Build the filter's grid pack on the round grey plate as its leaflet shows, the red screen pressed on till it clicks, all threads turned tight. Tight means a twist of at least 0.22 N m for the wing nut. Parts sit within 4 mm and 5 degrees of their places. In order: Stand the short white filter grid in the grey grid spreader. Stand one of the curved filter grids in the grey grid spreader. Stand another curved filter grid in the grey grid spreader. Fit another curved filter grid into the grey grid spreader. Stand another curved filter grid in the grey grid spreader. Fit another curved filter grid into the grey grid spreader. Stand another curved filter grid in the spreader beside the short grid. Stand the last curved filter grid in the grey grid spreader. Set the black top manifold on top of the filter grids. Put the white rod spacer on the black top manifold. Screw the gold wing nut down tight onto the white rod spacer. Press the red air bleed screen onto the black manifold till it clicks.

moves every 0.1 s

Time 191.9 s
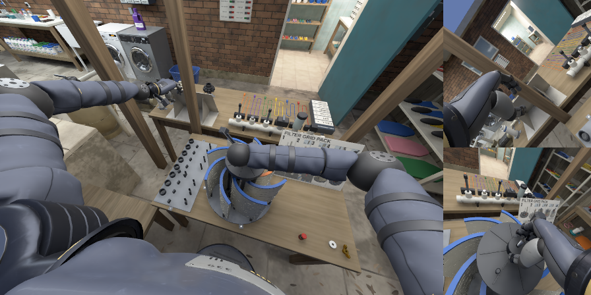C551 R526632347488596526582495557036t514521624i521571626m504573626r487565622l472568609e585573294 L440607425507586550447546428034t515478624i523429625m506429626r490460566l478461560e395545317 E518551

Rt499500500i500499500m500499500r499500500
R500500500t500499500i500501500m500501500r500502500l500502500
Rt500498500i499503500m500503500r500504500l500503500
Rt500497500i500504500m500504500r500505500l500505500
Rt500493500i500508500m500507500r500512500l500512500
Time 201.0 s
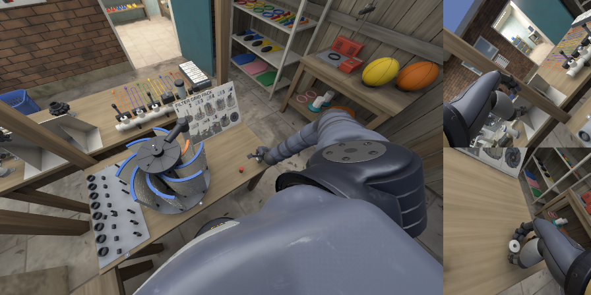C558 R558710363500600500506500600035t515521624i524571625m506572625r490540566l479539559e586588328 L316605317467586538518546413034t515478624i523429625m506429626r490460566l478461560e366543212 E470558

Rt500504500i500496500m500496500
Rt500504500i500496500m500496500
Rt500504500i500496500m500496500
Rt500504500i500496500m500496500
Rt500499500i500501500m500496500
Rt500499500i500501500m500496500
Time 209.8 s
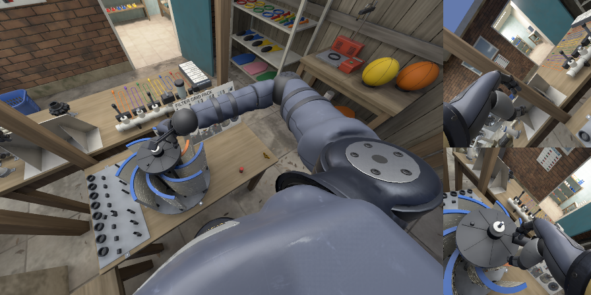C558 R450625336490599502426491567046t515516624i524577625m506577625r490540566l479539559e547571347 L316605317467586538518545413034t515478624i523429625m506429626r490460566l478461560e366543212 E470558

R545524517504519504500e538516492
R545524516504518503500e536512491
R545524516504518503500e535512489
R545524516504519504500e533513487
R545524516504519504500e531512486
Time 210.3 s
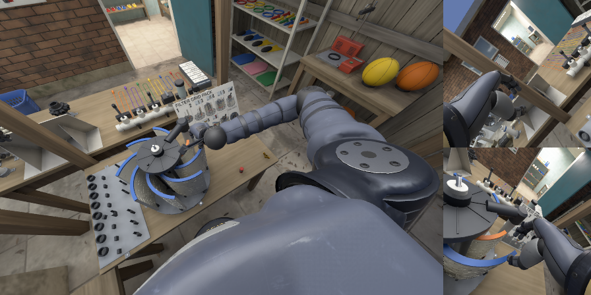C558 R474638346485598514454481587046t515516624i524577625m506577625r490540566l479539559e567578342 L316605317467586538518545413034t515478624i523429625m506429626r490460566l478461560e367543212 E470558

R545524517505518504500e529509486
R544524517505518503500
R544524516504518503500
R544524516504519504500
R545524516504519504500e519504488
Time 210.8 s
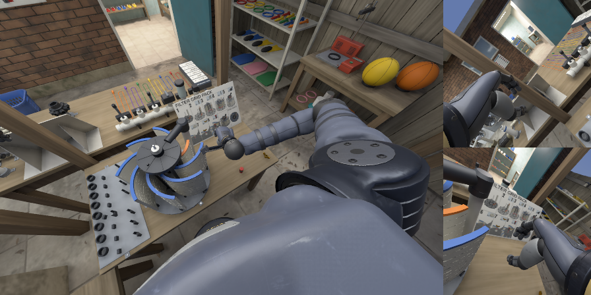C558 R498651355485595527488472595046t515516624i524577625m506577625r490540566l479539559e581583334 L316605317467586538518546413034t515478624i523429625m506429626r490460566l478461560e367543212 E470558

R546524516503519503500e516502489
R546524515502519503500e515502489
R546524514501519503500e514502490
R546524512499519503500e512501492
R547524511497519502500
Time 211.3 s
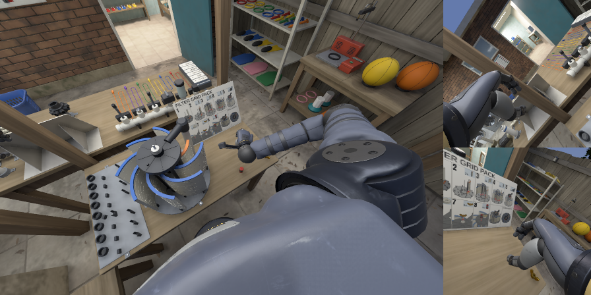C558 R523664363490594532523471593046t515516624i524577625m506577625r490540566l479539559e590584328 L316605317467586538518546413034t515478624i523429625m506429626r490460566l478461560e366543212 E470558

R546524509496519501500
R546523508495518501500
R545522506493518501500
R545521505492518500500
R543520503490517500500e507492498
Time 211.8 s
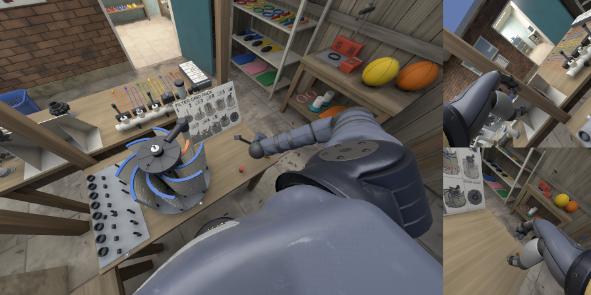C558 R548676367498597522554482582046t515516624i524577625m506577625r490540566l479539559e595583324 L316605317467586538518546413034t515478624i523429625m506429626r490460566l478461560e366543212 E470558

R543520502489516501500e506491499
R542519502489515501500
R540521501489515501500
R536528501490513500500
R529535500491511500500
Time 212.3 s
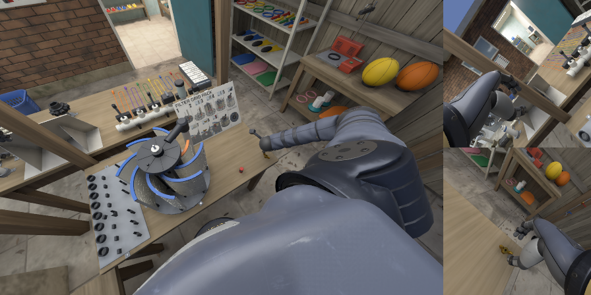C558 R568688367500600505573497568046t515516624i524577625m506577625r490540566l479539559e597581323 L316605317467586538518546413034t515478624i523429625m506429626r490460566l478461560e366543212 E470558

R517533500495507500500
R506526500
R501514499
R500504499
R500500500500500500500
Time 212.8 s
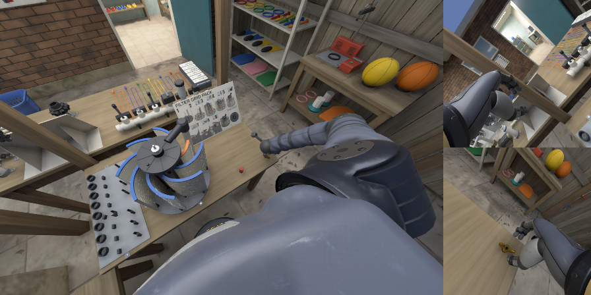C558 R572699366500600500577500564046t515516624i524577625m506577625r490540566l479539559e593588323 L316605317467586538518546413034t515478624i523429625m506429626r490460566l478461560e367543212 E470558

hold
hold
hold
hold
R499507501t500504500i500496500m500496500
R498515501t500505500i500495500m500495500
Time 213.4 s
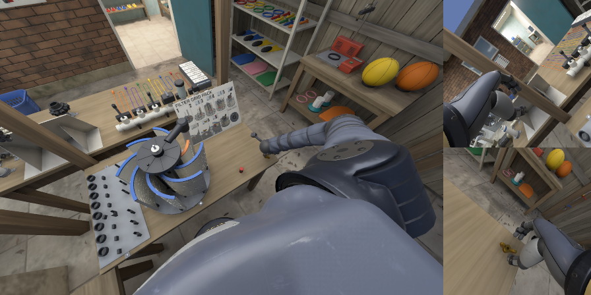C558 R572700367500600500577500564044t515517624i524576625m506576625r490540566l479539559e592588323 L316605317467586538518546413034t515478624i523429625m506429626r490460566l478461560e366543212 E470558

R498520501i500495500m500495500e486513502
R500520500t500504500i500495500m500495500
R500516500t500504500i500495500m500495500
R500511500t500504500i500495500m500495500
R500506500t500504500i500495500m500495500
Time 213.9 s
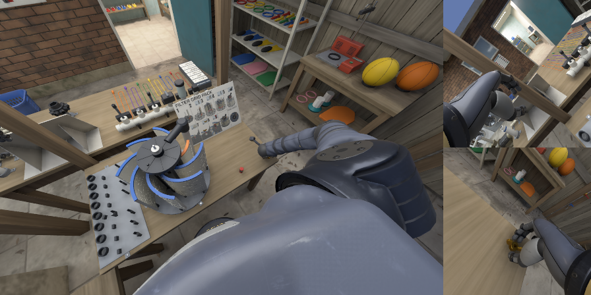C558 R572709367500600500577500564028t516524624i524567625m506567625r490540566l479539559e587595323 L316605317467586538518545413034t515478624i523429625m506429626r490460566l478461560e366543212 E470558

R500503500t500504500i500495500m500495500
R500501500t499504500i500495500m500495500
Rt499505500i500495500m500495500
Rt500505500i500495500m500495500
Rt500505500i500494500m500495500
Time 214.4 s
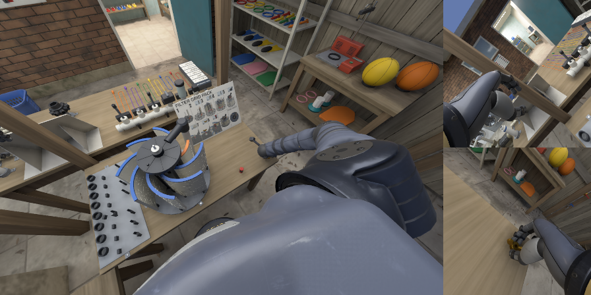C558 R572710367500600500577500564016t515529625i524560626m506561626r490540566l479539559e586595323 L316605317467586538518545413034t515478624i523429625m506429626r490460566l478461560e366543212 E470558

Rt500504499i500498499m500498499
Rt501512496i499495498m499495497r500501498l500500498
R500498500t502520493i498493497m499492496r500500497
R500489500t502521493i498491497m499491496r500500497l501500497
R499478500t502517495m500491496r500500497
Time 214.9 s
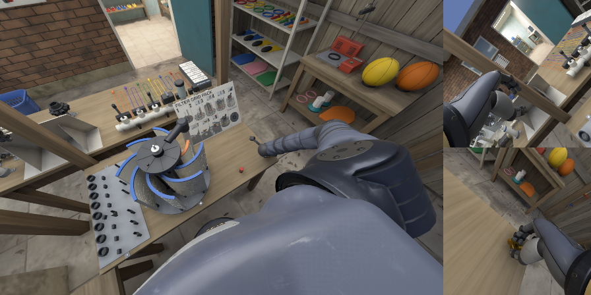C558 R571707367500600500577500564013t515532624i524559625m506561625r490540563l479539557e587594323 L316605317467586538518545413034t515478624i523429625m506429626r490460566l478461560e366543212 E470558

R496469499500498500500t501513497i499493498m500492497r500500497l501501498
R490465497500494500500t501513496r500500497l500500498
R480468495500489500500t501516495i499492497m500491496r500500497l500500498
R471474492500484500500t502518494i498491497l500500498
R467478491499481500500t502520493m499490495r500501497l500501498e504488504
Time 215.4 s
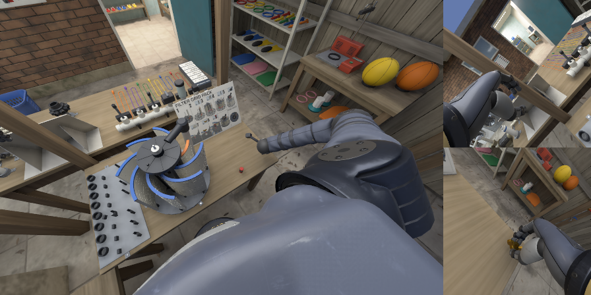C558 R562691364500600500563500577013t515531624i524559625m507560625r490540559l479540553e595584323 L316605317467586538518545413034t515478624i523429625m506429626r490460566l478461560e366543212 E470558

R466478491499481500500i498491497l500501498e502489505
R467478491500481500500
R468479490500481500500r500501499l500501499
R467479491500481501500
R467478491500482501500
